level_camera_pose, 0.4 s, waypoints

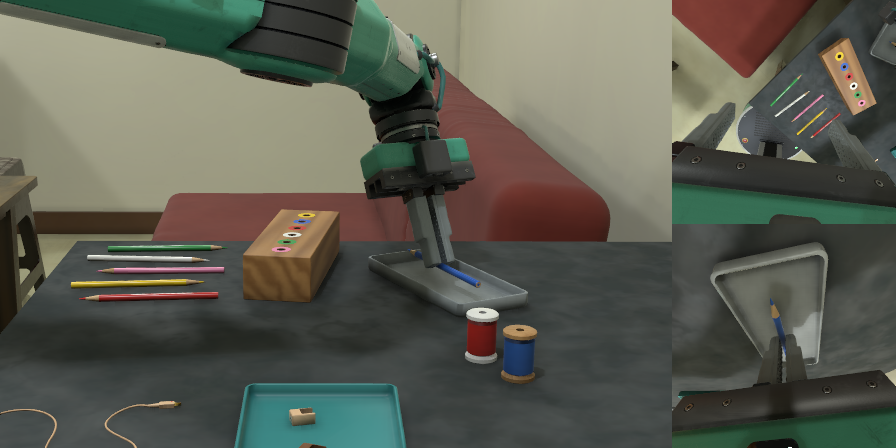R 109 320 1140, 21 87 -44, 89 1 45, 6. L -163 69 1316, 0 100 0, 60 0 -80, 110. Camera 355, 0 24 97, 100 0 0
R527580535521587456589501545006 L459517579500600500560500420110

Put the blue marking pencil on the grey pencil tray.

R527583535521587456589501545000
